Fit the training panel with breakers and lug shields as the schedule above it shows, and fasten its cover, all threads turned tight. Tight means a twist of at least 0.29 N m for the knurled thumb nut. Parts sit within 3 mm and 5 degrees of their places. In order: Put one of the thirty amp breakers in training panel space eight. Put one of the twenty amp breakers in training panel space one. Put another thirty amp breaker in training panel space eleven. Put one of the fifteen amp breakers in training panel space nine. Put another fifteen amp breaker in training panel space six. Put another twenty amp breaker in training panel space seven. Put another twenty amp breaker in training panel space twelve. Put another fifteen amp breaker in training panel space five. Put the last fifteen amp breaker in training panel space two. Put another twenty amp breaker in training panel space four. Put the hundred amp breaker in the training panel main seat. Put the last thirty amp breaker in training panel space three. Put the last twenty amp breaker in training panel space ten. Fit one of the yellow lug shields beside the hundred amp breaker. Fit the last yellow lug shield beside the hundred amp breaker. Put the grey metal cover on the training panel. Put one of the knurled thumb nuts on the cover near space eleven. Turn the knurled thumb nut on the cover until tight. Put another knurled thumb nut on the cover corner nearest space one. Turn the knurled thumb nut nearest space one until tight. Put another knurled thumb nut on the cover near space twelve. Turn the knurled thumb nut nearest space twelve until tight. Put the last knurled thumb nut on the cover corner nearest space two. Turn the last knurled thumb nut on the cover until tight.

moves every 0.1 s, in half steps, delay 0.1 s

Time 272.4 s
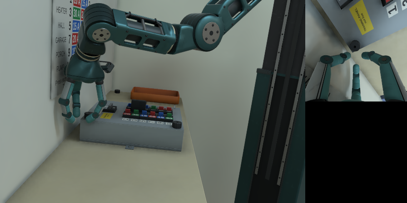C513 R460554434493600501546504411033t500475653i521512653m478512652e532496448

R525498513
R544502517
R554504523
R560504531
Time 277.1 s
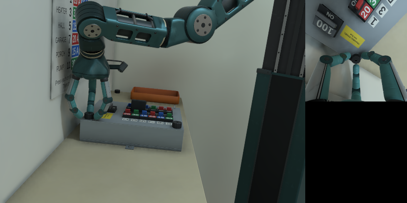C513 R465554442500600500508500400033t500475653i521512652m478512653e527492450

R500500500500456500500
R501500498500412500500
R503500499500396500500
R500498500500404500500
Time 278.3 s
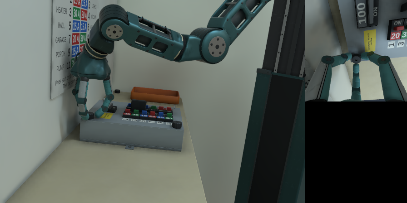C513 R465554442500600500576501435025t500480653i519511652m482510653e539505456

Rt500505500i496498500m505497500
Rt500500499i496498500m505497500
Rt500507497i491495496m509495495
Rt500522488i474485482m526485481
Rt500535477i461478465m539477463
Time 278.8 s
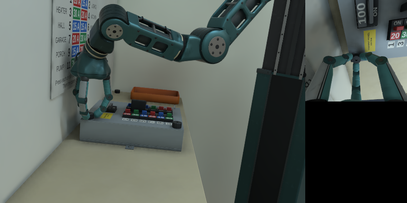C513 R465554442500600500576501435019t500482652i516509653m485508653e539505456

Rt500537473i458476459m541476458
R500498500500508500500t500531479i463478467m537479467
R503498499500544500500t500527483i466480472m533481473
R503498499500582500500t500530480i463478467m536479468
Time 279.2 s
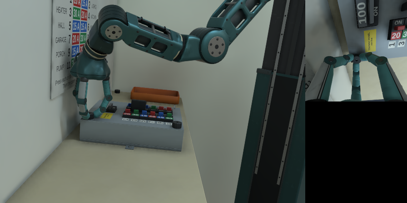C513 R464554442500600500572500431016t500484651i516509652m487508652e537503455

R503498499500602500500t500533477i460476462m539478463
R503498499500600500500t500535475i458476459m541477460
R501498498500566500500
Rt500533476i460477461m543475458
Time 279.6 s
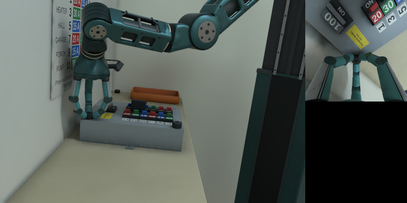C513 R465554443500600500514500401016t500485651i514508651m484509652e527493451

R498498496500510500500
hold
hold
Rt500526484i468482474m536479472
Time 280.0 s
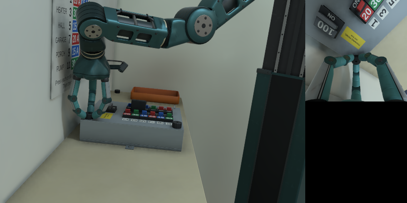C513 R465554443500600500509500400016t500485651i514508651m484509652e527493451

Rt500509495i488493493m514492493
Rt500499500i500500501m500500501
Rt500499500i501500500m499500500
Rt500499500i501501500
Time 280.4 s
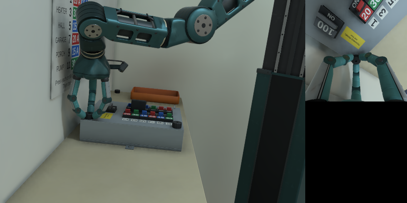C513 R465554442500600500508500400021t500482652i516509652m483510653e527492450

R497500498t500499499i501500499m499501499
Rt500496499i503502499m496503499
Rt500494500i504502499
Rt500494501i505503500m497502500
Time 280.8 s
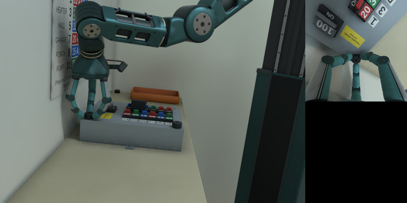C513 R465554442500600500508500400028t500478651i519511651m480512652e526492450

Rt500497501i503502501
hold
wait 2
R500476500500498500500
R504452500500494500500
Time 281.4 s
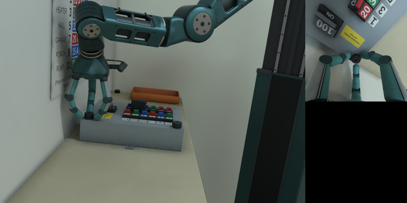C513 R465554442500600500508500400034t500475652i522513652m479512652e526492450

R520444505500482500500
R541452510500472500500
R547466511500474500500
R542482511500480500500
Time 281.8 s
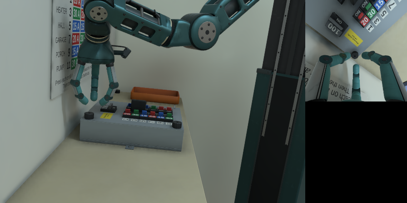C513 R470543443500600500522500402034t500475652i522513652m479512652e534500453

R524494507
R508500502501496498500
hold
hold
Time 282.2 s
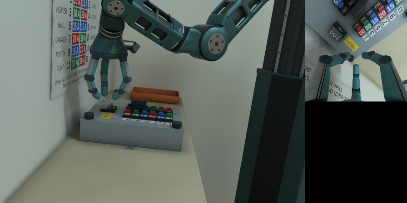C513 R475541445500600500529500404034t500475652i522513652m479512652e537503454

hold
hold
B497500498
B488500493
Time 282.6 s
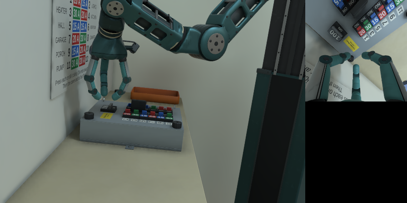C513 R475541445500600500529500404034t500475652i522513652m479512652e537503454

B475500485
R504496505 B462501477
B452501471
R508494510 B444502467
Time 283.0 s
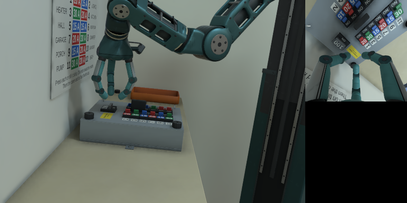C513 R482542458501600501524501403034t500475652i522513652m479512652e547503466

B439502464
B437502463
B438502465
B442502466
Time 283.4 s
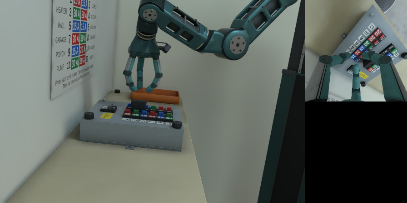C513 R502541487500600500513500401034t500475652i522513652m479512652e568503488

B448502470
B457501476
B468501483
R494502494 B481500489
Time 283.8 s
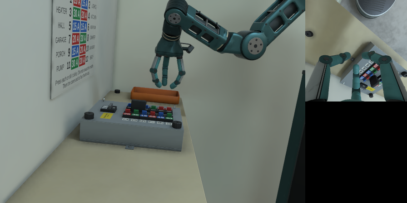C513 R520541507500600500505500400034t500475652i522513652m479512652e584503501

B494500494
B506500490
B517500477
B526499461
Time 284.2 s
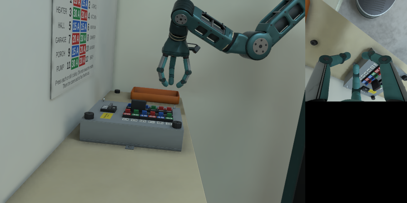C513 R521541511500600500502500400034t500475652i522513652m479512652e582503503

B533499448
R495502504 B540498439
B544498432
R498502503 B547497427
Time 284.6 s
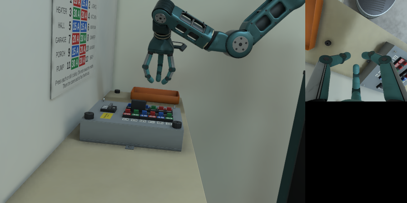C513 R507541529500600500485500401034t500475652i522513652m479512652e564503512

B547497426
B546497429
R502500501 B543497435
B537498443
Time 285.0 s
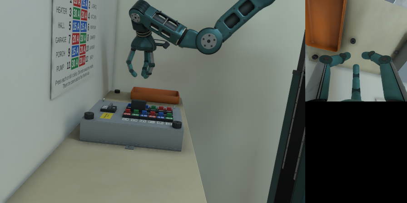C513 R492541556500600500464500407034t500475652i522513652m479512652e546503527

B530498455
R504498498 B521499468
B512499483
R503496495
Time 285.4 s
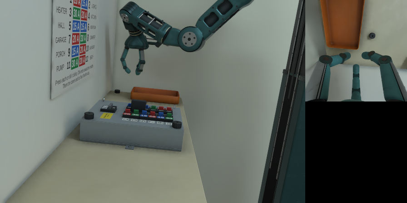C513 R487541573501600500453500412034t500475652i522513652m479512652e538503535

hold
hold
R500500500
hold
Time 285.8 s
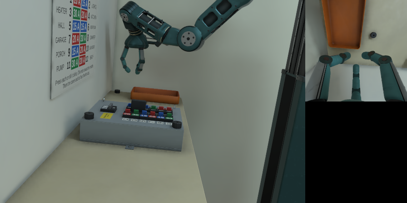C513 R488541572500600500453500412034t500475652i522513652m479512652e538503535

hold
hold
hold
R505504496500492500500 B500500500
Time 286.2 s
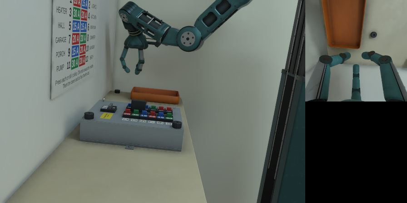C513 R487541572500600500453500412034t500475652i522513652m479512652e538503535

R505510491500482500500
R507516488500472500500
R508520486500466500500
R512522484500464500500
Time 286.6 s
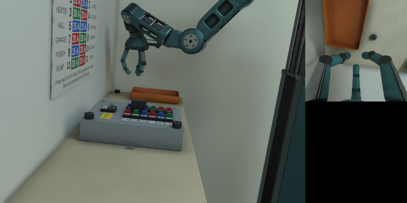C513 R488544570501600500467500406034t500475652i522513652m479512652e542507532

R512522484500462500500
R512522484500462500500
R509522485499462502500
R509522485499462502500
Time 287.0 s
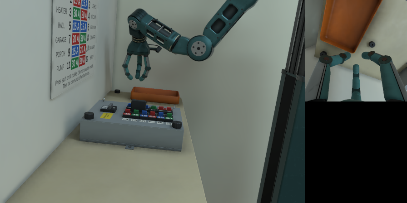C513 R491548567501600500495500400034t500475652i522513652m479512652e550512529

R512522484500464500500
R512520484500464500500
R512520484500462500500
R511522486500462500500
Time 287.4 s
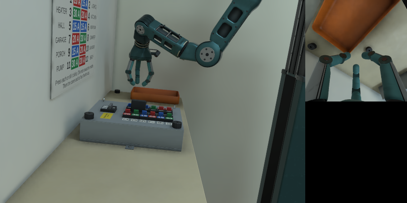C513 R493553563501600500523500403034t500475652i522513652m479512652e557516526

R511522486499464502500
R511522486499464502500
R512520484500462500500
R513518482500462500500
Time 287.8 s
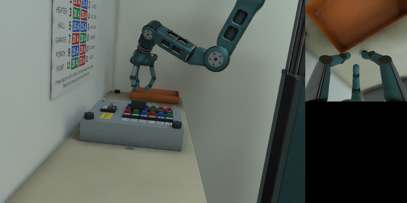C513 R495558560500600500549500413034t500475652i522513652m479512652e565518524

R514516480499464502500
R515514479499464502500
R514512480500466500500
R511508486500472500500
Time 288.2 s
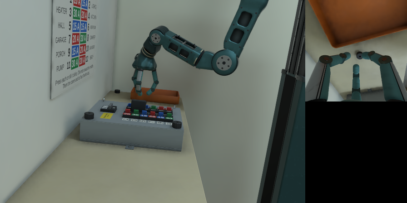C513 R499561556500600500571500430034t500475652i522513652m479512652e572520522

R507506488500480500500
R504504493
R502502497500496500500
hold
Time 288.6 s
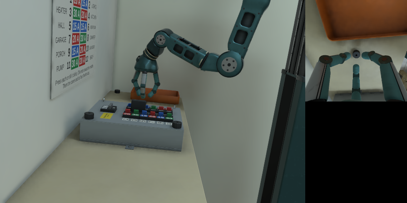C513 R500562554500600500579500439034t500475652i522513652m479512652e574521521

hold
hold
hold
R500516500
R500530500
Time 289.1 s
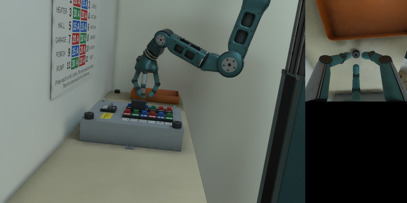C513 R500563554500600500580500440034t500475652i522513652m479512652e574521521

R500534500
R500530500
R500518500
hold
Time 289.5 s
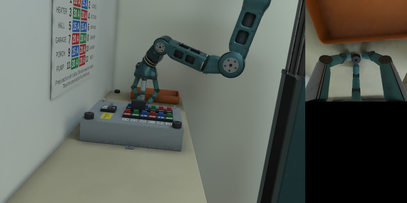C513 R500569554500600500580500440034t500475652i522513652m479512652e575521521

hold
R500500500
Rt500502500i498499500m501499500
Rt500507500i493496500m506496500
Rt500504500i498499500m502499500
Rt500503499i494497498m506497498
Rt500508497i488493495m511494495
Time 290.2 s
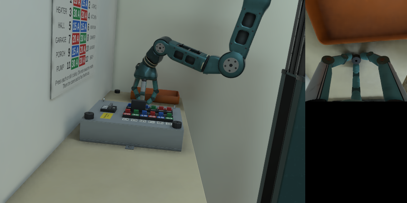C513 R500570554500600500580500440025t500480652i518511652m482510652e575521521

Rt500512495i483490492m516491492
R500496500i486492492
R500474500
R500446500t500511495
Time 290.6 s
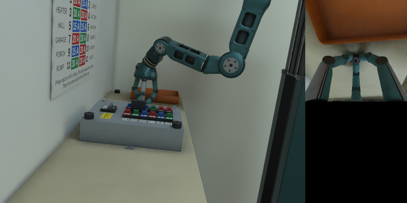C513 R500569554500600500580500440019t500482651i515508651m485508651e575521521

R499418502
R501400498498500499500i487492493
R506402482498492499500
R514416462498484499500
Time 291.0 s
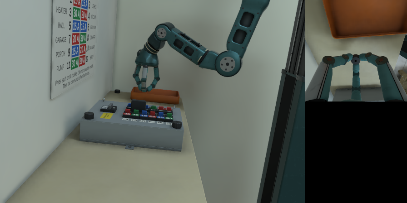C513 R500550553500600500580500440018t500482651i515508651m485508651e570520522

R526452432500476500500
R534484408500472500500
R541500396499470497500
R542502395499468497500
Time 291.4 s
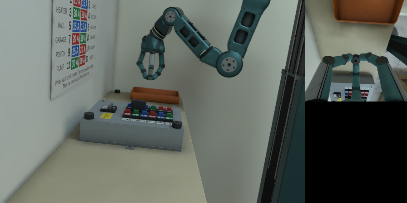C513 R506542538500600500590501455018t500482651i515509651m485508651e577521518

R539504395498466499500
R538504397498464499500
R538502401498462499500
R536502405498460499500
